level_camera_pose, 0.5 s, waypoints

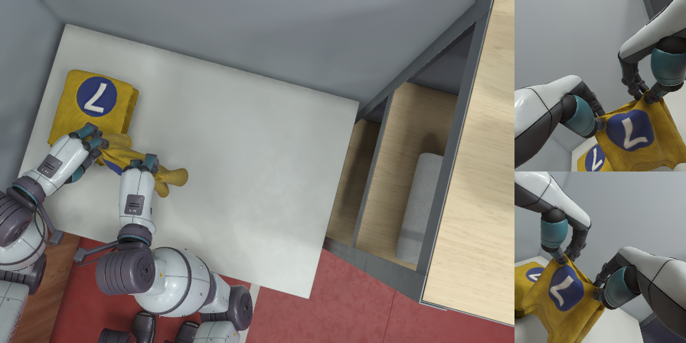R -243 1058 77, 2 93 38, 13 -38 92, 2, tips 25 48 152, 33 70 154, 6 70 154. L -350 1054 133, 25 92 31, -46 39 -80, 3, tips 18 -49 152, 28 -72 154, 5 -73 155. Base. Camera 2134, 0 100 8, 100 0 0
R439764269502593538513462592002t500500500i500500500m500500500 L412764283525592531454539420003t500500500i500500500m500500500 B500500500

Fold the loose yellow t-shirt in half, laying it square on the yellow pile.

R439764269501593538513462592000t500530487i497479490m500490495 L413763283524592531455539420000t508470486i501522491m501512494
